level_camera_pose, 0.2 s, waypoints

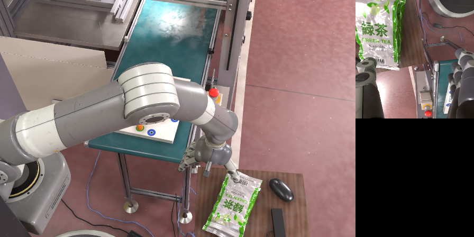R 116 1177 677, -2 100 5, -94 -3 35, 152, tips 0 -93 176, 30 91 178, 0 91 178, -30 90 178. Base. Camera 1326, 1 80 60, 100 -1 0
R529794419498600505406497535152t500500500i500500500m500500500r500500500 B500500500

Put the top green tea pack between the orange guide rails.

R538796410499600502407498538152t500501500
